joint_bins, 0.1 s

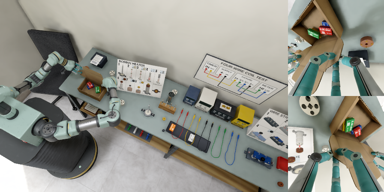R joints 88 53 -93 94 117 -61 -37, 591 -224 161, 31 48 -82, -6 87 49, 0, tips 0 -7 146, 10 4 147, -5 3 146. L joints 51 13 -30 97 92 -120 -1, 590 35 162, 32 -48 -82, 5 87 -49, 0, tips 0 6 147, 10 -5 146, -5 -4 146. Torso joints 371. Base. Camera 7 -792 1442, 43 16 -89, 44 -90 5

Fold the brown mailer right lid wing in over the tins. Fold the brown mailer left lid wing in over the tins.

130 129 124 136 114 131 154 2 128 128 128 128 128 128 128 128 128 128 128 125 132 123 126 145 2 128 128 128 128 128 128 128 128 128 128 128 128 128
